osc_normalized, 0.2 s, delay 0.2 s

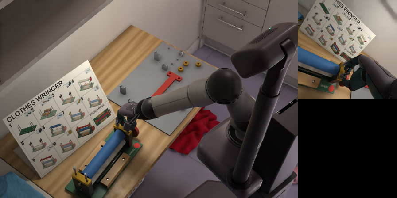R 398 297 159, 3 -1 -100, 99 16 2, 24, tips 15 27 124, 23 67 125, 7 67 125, -10 41 63, -21 39 59. Base. Camera -411 837 1534, 49 -39 -78, -62 -78 0

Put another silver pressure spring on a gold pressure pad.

[0.133, -0.267, -0.039, 0.005, 0.005, -0.006, 0.50, 0.000, 0.000, 0.000, 0.000, 0.000, 0.000, 0.000, 0.000, 0.000, 0.000, 0.000, 0.000, 0.000, 0.000, 0.000, 0.000, 0.000, 0.000]
